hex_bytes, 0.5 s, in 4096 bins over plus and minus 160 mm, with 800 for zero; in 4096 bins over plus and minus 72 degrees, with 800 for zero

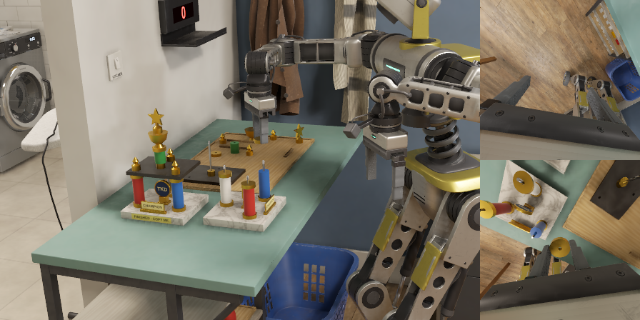R 27 606 1876, 0 100 1, -35 -1 94, 36. L 274 563 1386, 0 100 0, -26 0 96, 110. Base. Camera 793, -2 34 94, 100 5 0

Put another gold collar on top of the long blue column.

8DF54F8D5800800800C27800800800800800800000800800800
